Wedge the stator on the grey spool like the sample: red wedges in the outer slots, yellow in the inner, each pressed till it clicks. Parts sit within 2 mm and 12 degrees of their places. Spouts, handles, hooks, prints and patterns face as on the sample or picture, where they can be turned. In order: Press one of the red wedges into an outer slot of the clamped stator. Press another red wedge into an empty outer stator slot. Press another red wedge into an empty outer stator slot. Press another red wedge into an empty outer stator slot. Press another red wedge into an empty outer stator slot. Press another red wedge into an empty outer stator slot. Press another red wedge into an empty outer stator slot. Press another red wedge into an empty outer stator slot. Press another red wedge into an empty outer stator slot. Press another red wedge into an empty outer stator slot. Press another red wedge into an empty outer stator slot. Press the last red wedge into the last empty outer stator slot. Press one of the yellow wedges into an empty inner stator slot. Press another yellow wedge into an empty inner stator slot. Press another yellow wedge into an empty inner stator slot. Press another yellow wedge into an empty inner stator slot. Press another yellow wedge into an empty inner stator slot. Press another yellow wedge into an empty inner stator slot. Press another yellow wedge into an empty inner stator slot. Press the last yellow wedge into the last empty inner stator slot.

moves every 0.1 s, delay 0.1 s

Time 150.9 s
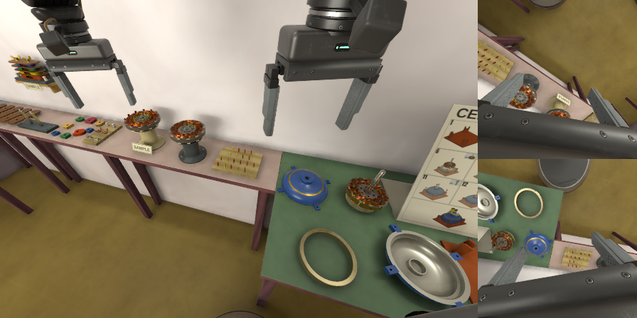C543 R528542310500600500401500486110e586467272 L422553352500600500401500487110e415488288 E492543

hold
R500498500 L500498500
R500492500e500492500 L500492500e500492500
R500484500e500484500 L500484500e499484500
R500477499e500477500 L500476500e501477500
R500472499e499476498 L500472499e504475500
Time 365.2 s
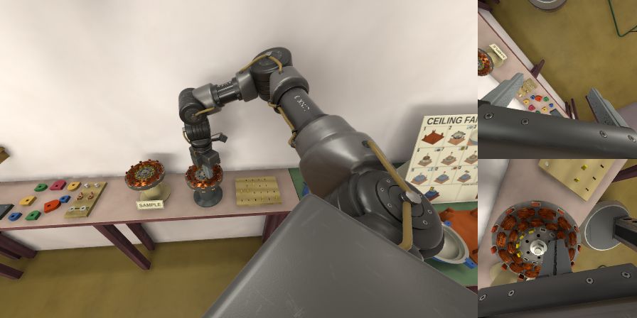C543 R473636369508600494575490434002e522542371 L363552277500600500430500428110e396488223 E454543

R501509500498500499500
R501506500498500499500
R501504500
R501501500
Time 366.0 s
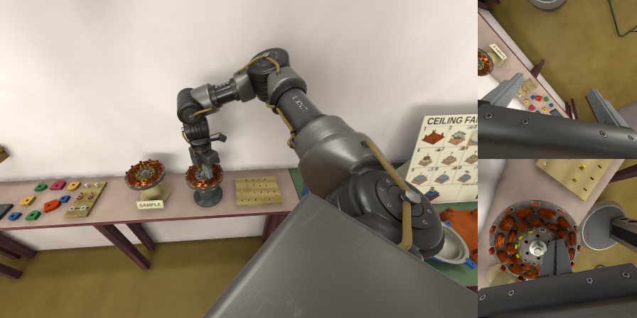C543 R473636368509599492575488435002e522542370 L363552277500600500430500428110e397488222 E454543

R501499499500500500500
hold
hold
hold
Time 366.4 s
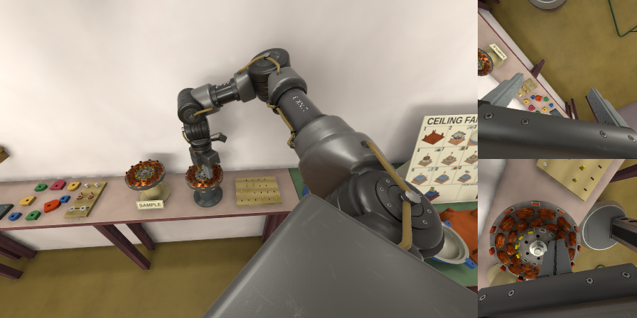C543 R473636368508599492575488434002e523542370 L363552277500600500430500428110e396488222 E454543

R500500499500500500500
hold
hold
hold
R501500500500500500512
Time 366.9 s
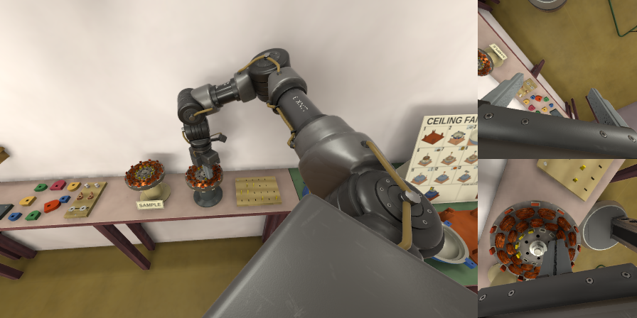C543 R473636368508599493575489434002e522542370 L363552277500600500430500428110e396488223 E454543

hold
hold
R500499499
hold
R500495500
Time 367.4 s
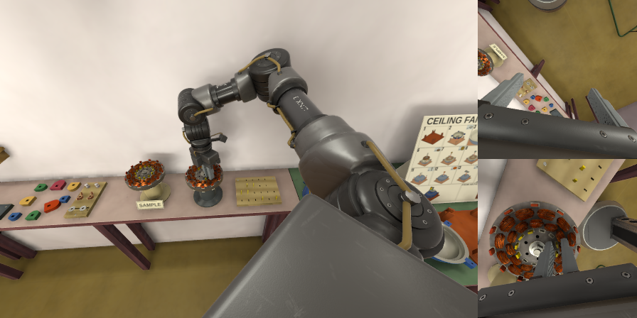C543 R473636368508599493575489434014e523542370 L363552277500600500430500428110e396488223 E454543

R501490500500500499500
R511483500500498499500
R524479498500495500500e525479501
R540485497500489502500e540479502
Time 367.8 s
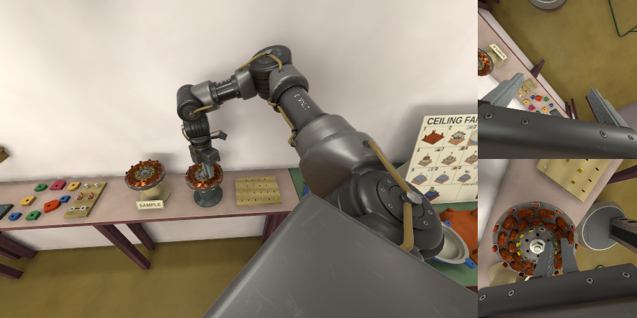C543 R478630368509599493576489437014e528537370 L363553277500600500430500428110e397488223 E454543

R551498496500484503500
R556511496500481504500
R554519497500480504500
R551525497500479503500
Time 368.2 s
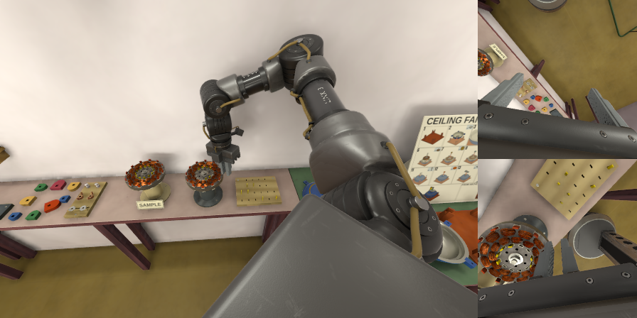C543 R498633367505600495590493457014e549537372 L363552277500600500430500428110e396488223 E454543

R549529497501479503500
R546532496501479503500
R544536496502479503500e546532492
R539540497502480502500e540535492
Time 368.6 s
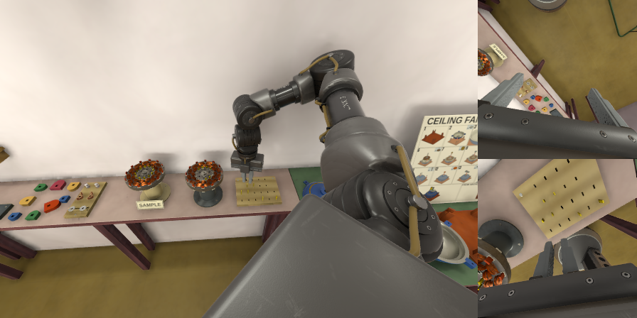C543 R516645365502600498599498485014e568547370 L363552277500600500430500428110e397488223 E454543

R532542499502481502500e533535491 Le499499500
R523539500501486502500e521527492
R514535499501491501500
R506524499
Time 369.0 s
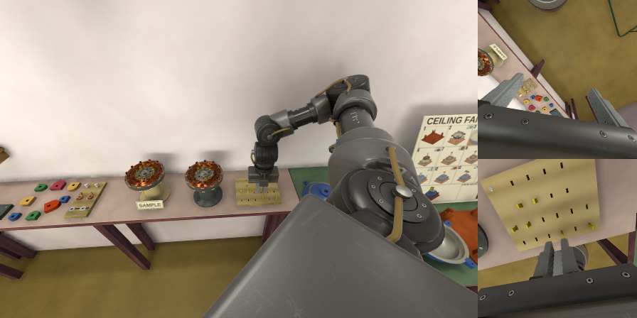C543 R526661365500600500600500505014e577558367 L363552277500600500430500428110e396488223 E454543

R502515499
R501506500
hold
R500500500
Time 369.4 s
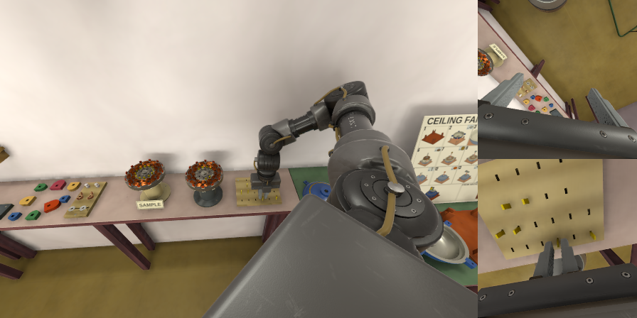C543 R527665365500600500600500506014e577560367 L363552277500600500430500428110e396488223 E454543

hold
hold
R500500499500500500486
hold
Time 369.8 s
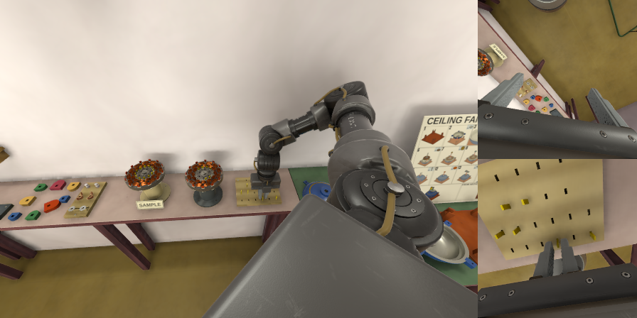C543 R527665365500600500600500506003e577560367 L363552277500600500430500428110e396488223 E454543

hold
hold
R500499500
R500495500
R499489500
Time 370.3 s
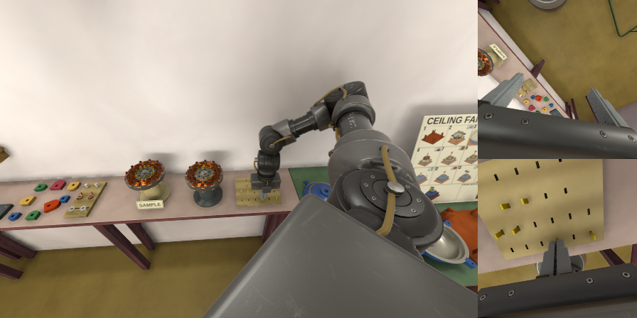C543 R527665365500600500600500506002e577560367 L363552277500600500430500428110e396488223 E454543

R497478501
R493467501
R486459502500502500500
R479455502500504500500
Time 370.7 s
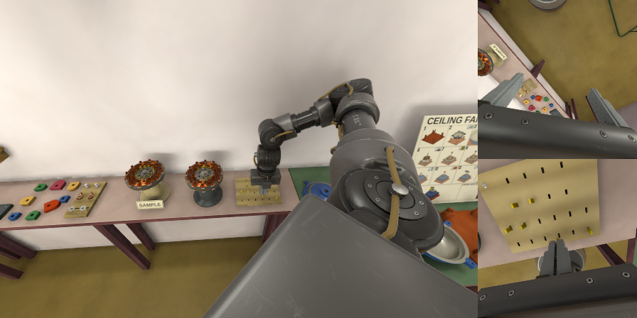C543 R525655365500600500600500506002e578556367 L363552277500600500430500428110e396488223 E454543

R472456504500505500500
R467458505500505499500e472476509
R463462505499505499500e464470509
R460465506500505499500e461469508
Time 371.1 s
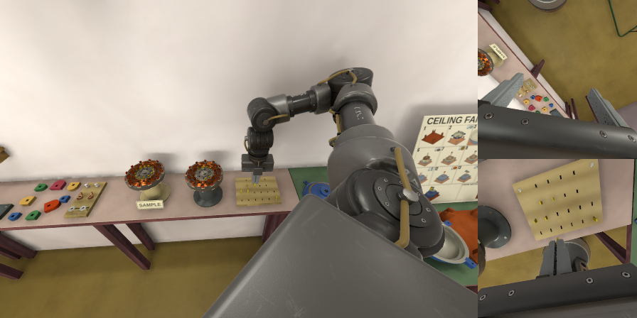C543 R512636367500600500600500498002e569546370 L363552277500600500430500428110e396488223 E454543

R457469506500505500500e458470505
R454472506500505500500e456471503
R453477506500506500500e453476501
R450483507500506500500e452482500
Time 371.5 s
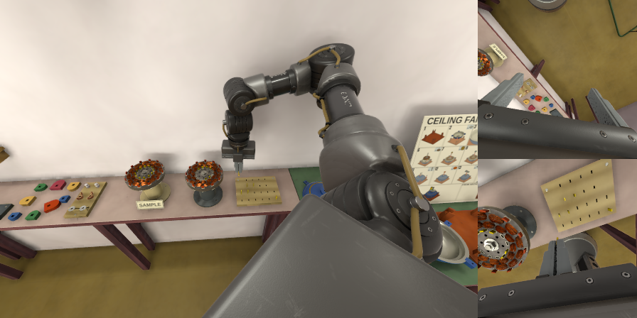C543 R497625369500600500600500492002e551535371 L363552277500600500430500428110e396488223 E454543

R451493507500505501500
R455503506500505501500
R468514505501505500500
R481519503501505500500
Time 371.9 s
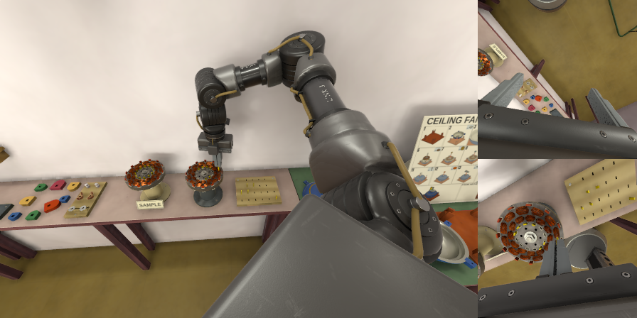C543 R478624372500600500599500484002e534534371 L363552277500600500430500428110e396488223 E454543

R492516501
R498509500
hold
R501501500
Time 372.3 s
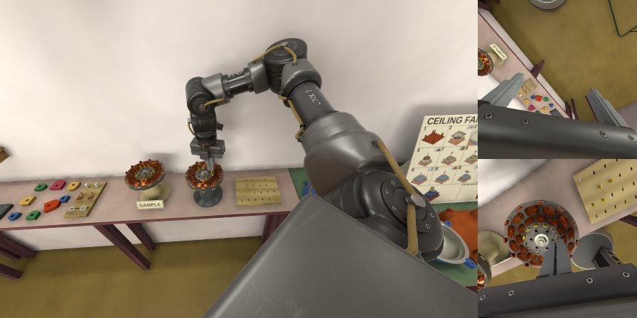C543 R475629372500600501598500481002e531537371 L363552277500600500430500428110e396488223 E454543

R500500500
hold
R500500500500500500504
R500501500
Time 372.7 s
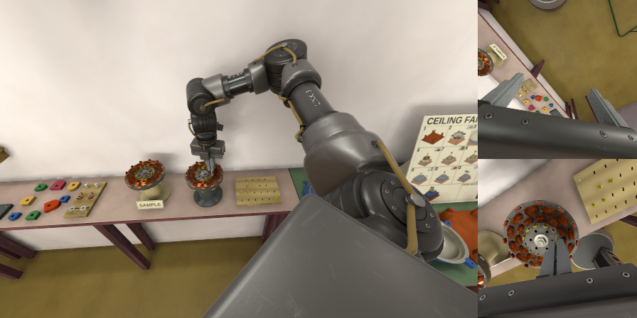C543 R475629372500600501598500481002e531537371 L363552277500600500430500428110e396488223 E454543

R500502500
R500504499500500499500
R500505499499500498500
R500506500499500497500
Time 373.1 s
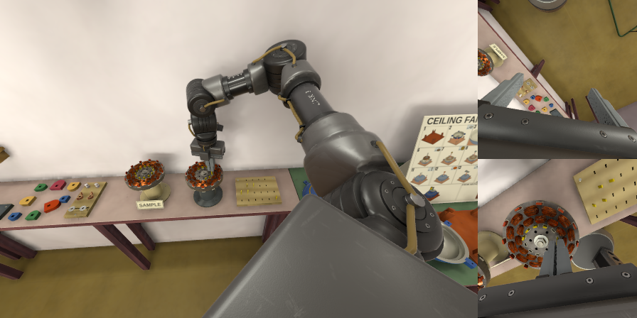C543 R475631372501600500598499481002e530538371 L363552277500600500430500428110e396488223 E454543

R500506500499500497500
R500506500500500497500
R500506500500501497500
R500506500500500497500
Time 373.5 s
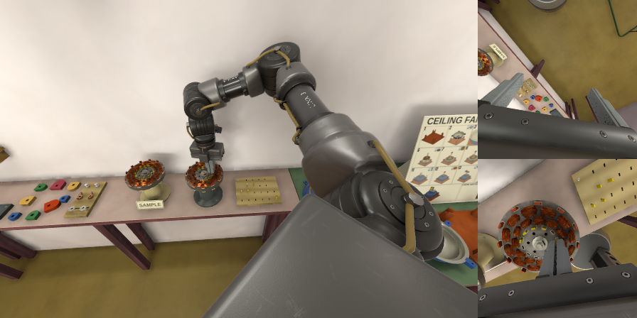C543 R475633372505600499598495481002e527539371 L363552277500600500430500428110e396488223 E454543

R500506500499500497500
R500506500499500497500
R501506500
R501506500500500498500
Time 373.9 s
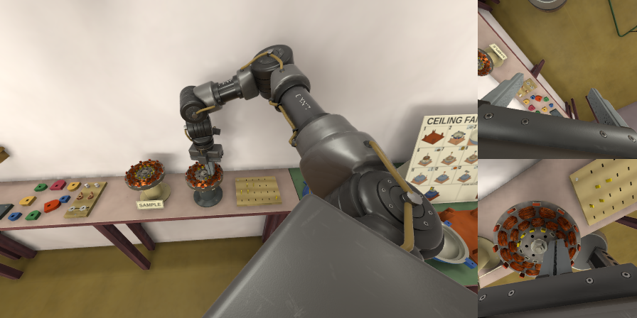C543 R475635372509600498598491480002e523541370 L363552277500600500430500428110e396488223 E454543

R500507500
R500508500500500498500
R500508500500500498500
R500506500
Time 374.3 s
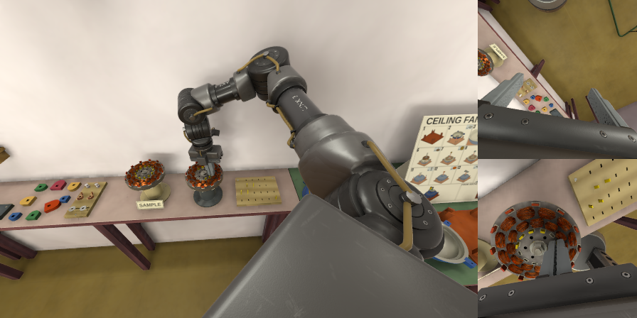C543 R474636373511599499597489480002e521541371 L363552277500600500430500428110e396488223 E454543

R501504500
R501501501
R501499501
R500498500
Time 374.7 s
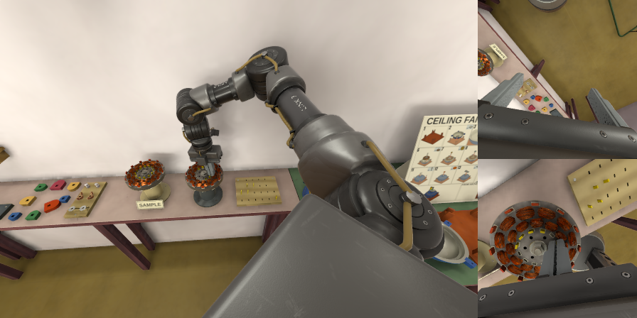C543 R475636372512599498597488480002e521541370 L363552277500600500430500428110e396488223 E454543

hold
R500498500
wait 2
R500500499
hold
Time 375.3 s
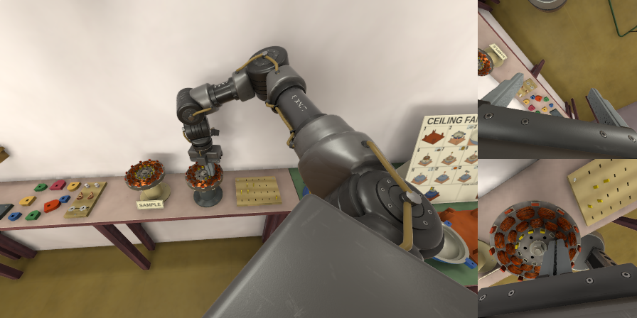C543 R475636372512599498597488480002e521541370 L363552277500600500430500428110e396488223 E454543

hold
hold
R500500500499500500512
hold
R500500500500500500500
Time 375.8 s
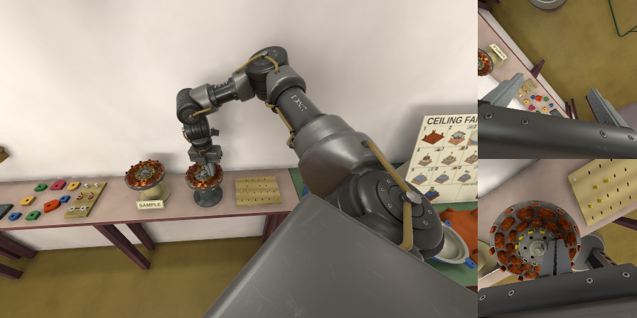C543 R475636372511599498597488480006e522541370 L363552277500600500430500428110e396488223 E454543

hold
R501499500
R502494500
R505489500
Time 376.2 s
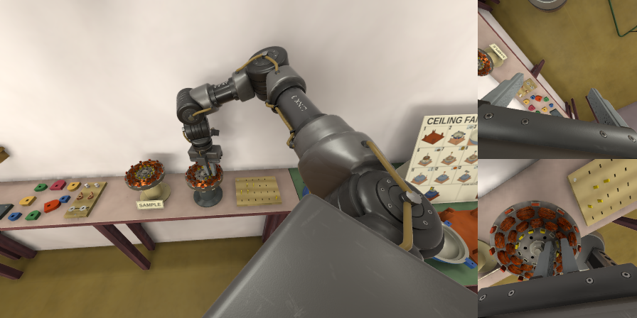C543 R475635372512599498597488480014e522540370 L363552277500600500430500428110e396488223 E454543

R516484500500499500500
R529483501500497501500e532485503
R541491501500495502500e544488504
R546503501499493503500
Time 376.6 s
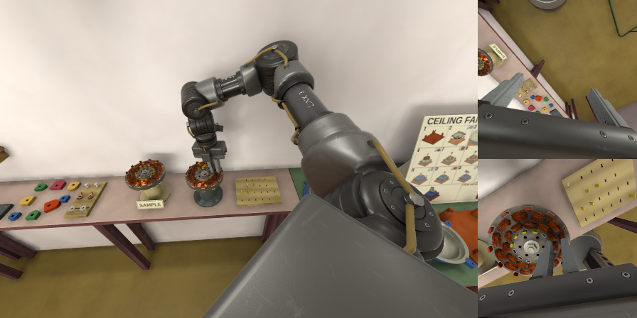C543 R483630373511599499598489483014e533536371 L363552277500600500430500428110e397488223 E454543

R543519500499492504500
R537532501500491504500
R528542500500491504500
R520547500500492504500
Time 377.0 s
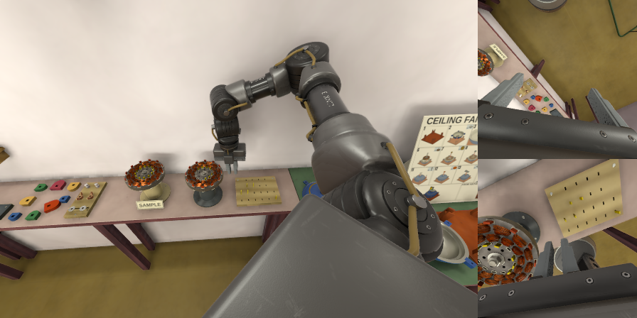C543 R500641373505600499600495496014e549543372 L363552277500600500430500428110e396488223 E454543

R512548500500492504500e519538502
R508546500501493504500
R505540500501495503500
R503532501501497502500
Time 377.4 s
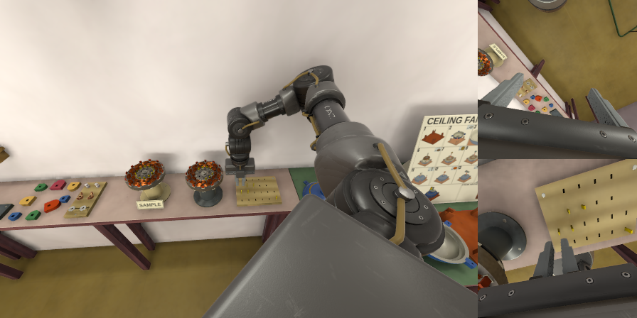C543 R504658373501600500600499505014e554556373 L363552277500600500430500428110e396488223 E454543

R500520500
R499511499
R499504499500500500500
hold
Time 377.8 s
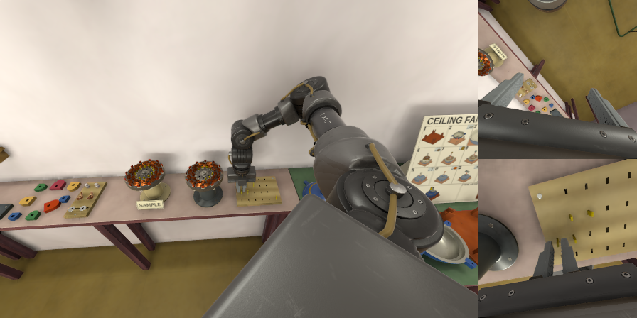C543 R504665373500600500600500507014e554560373 L363552277500600500430500428110e396488223 E454543

hold
R500500500500500500486
hold
hold
hold
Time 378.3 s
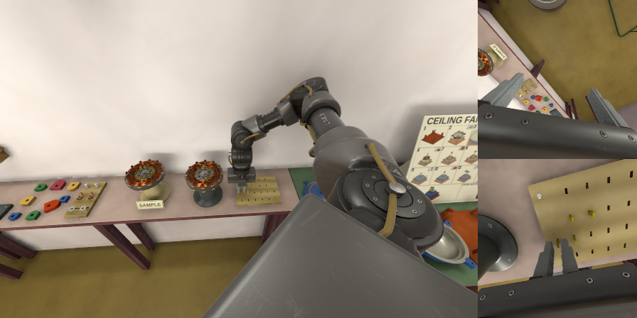C543 R504665373500600500600500507002e553560373 L363552277500600500430500428110e396488223 E454543

R500499500
R500495500
R500490500
R499478500
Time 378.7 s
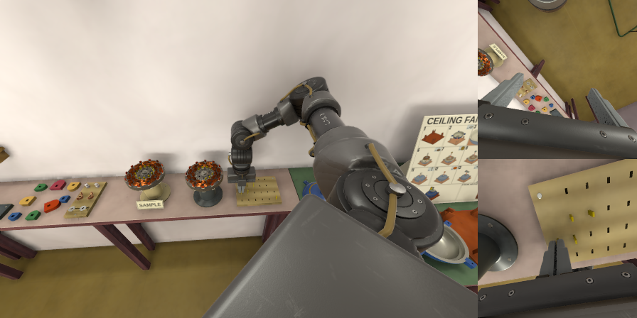C543 R504664373500600500600500507002e554559373 L363552277500600500430500428110e396488223 E454543

R498467500500499500500
R495454500500496500500
R491448500500494499500e500472499
R485446502500493499500e493470499
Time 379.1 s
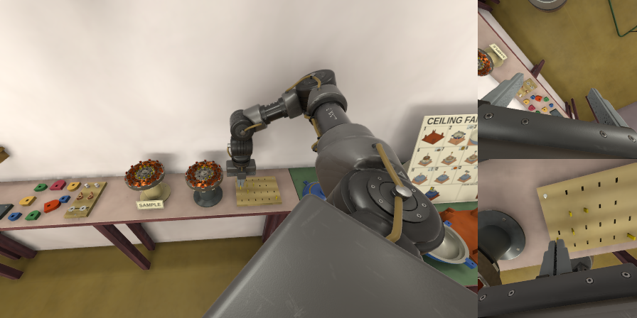C543 R503650373499600500600501510002e556550372 L363552277500600500430500428110e396488223 E454543

R479447503500493499500e487469499
R471451504499493500500e479470499
R464459504499493500500e467467497
R456472505500493500500e456471496
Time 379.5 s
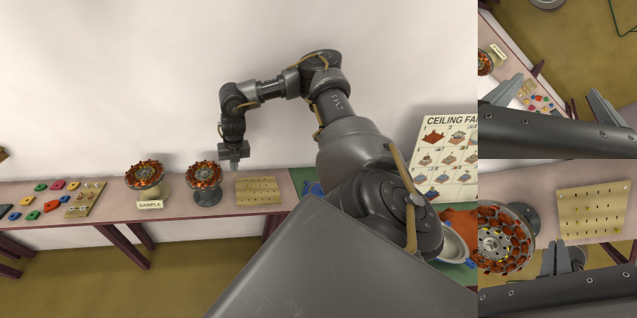C543 R493630374499600500598501519002e548538372 L363552277500600500430500428110e396488223 E454543

R454486506501493500500e453484496
R460503505501493500500
R472514503500494500500
R486516502500496500500
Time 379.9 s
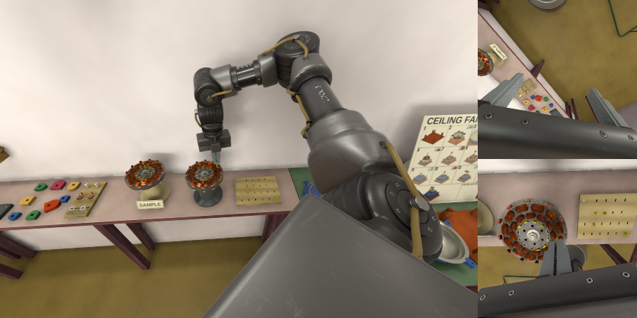C543 R477625376500600500596500529002e533535371 L363552277500600500430500428110e397488223 E454543

R496511501500497501500
R500505500
hold
hold
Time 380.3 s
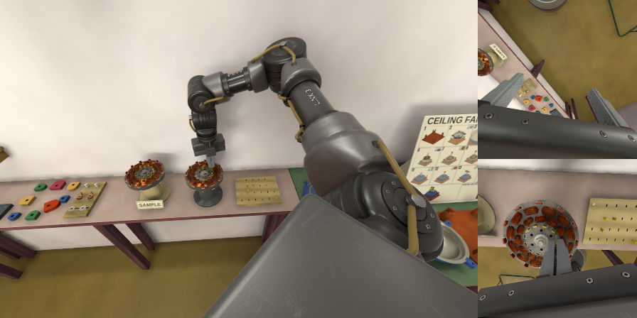C543 R474629377499600500595500532002e531536371 L363552277500600500430500428110e396488223 E454543

R500500500
hold
R501500500500500500504
R501501500
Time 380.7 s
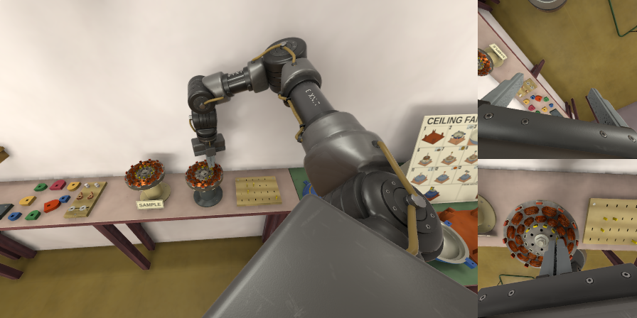C543 R475629377500600500595500532002e531536371 L363552277500600500430500428110e397488223 E454543

R500503500
R500504500500500499500
R500505500501500497500
R500506500501500497500
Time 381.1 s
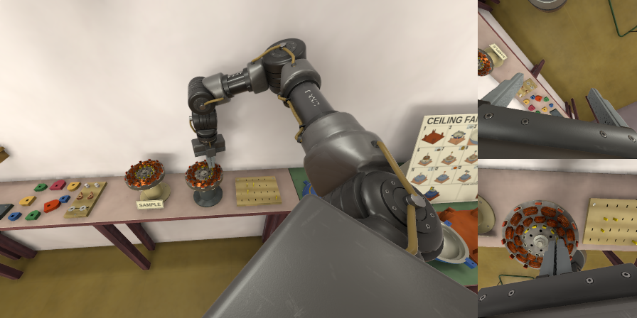C543 R475630377500600500595500532002e530537371 L363552277500600500430500428110e396488223 E454543

R500507499501500497500
R500506499501500497500
R500506500502500497500
R500506500501500497500
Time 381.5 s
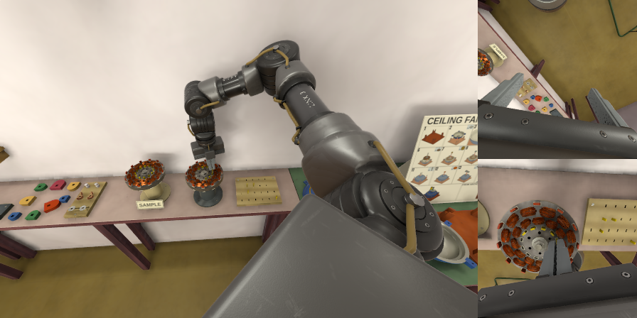C543 R475633377505600502595494532002e526538370 L363552277500600500430500428110e396488223 E454543

R500506500501500497500
R500506500
R501506500501500498500
R501506500501500498500
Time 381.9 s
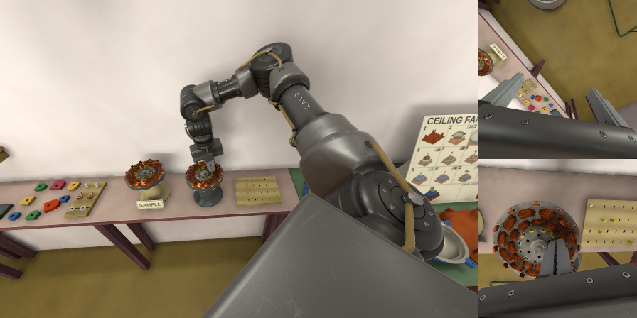C543 R475635377508600503594491532002e523539370 L363552277500600500430500428110e397488223 E454543

R501506500501500498500
R501509500500500498500
R501508500500500498500
R501506500
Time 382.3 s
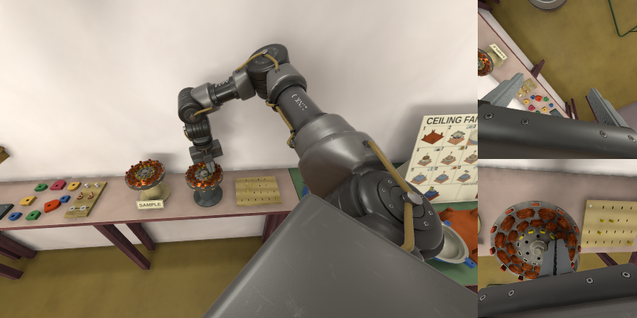C543 R474636377510599504594489532002e521540370 L363552277500600500430500428110e396488223 E454543

R501504500
R501501501
R501499500
R501498500
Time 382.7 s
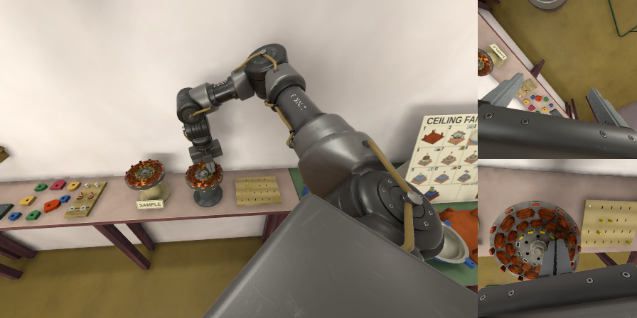C543 R475636377511599504594488532002e521540370 L363552277500600500430500428110e396488223 E454543

hold
hold
R500499499500500500500
hold
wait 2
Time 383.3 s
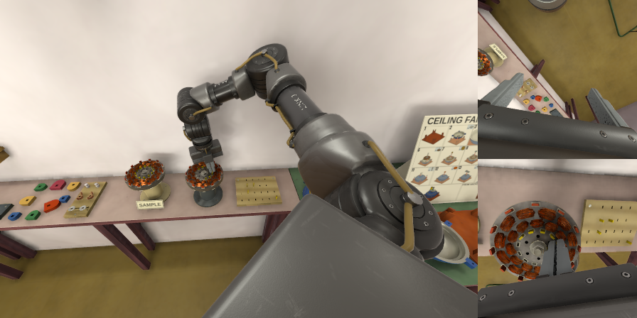C543 R474636376511599504594489532002e521540370 L363552277500600500430500428110e396488223 E454543

R500500500500500500500
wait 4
R500500500500500500512
hold
hold
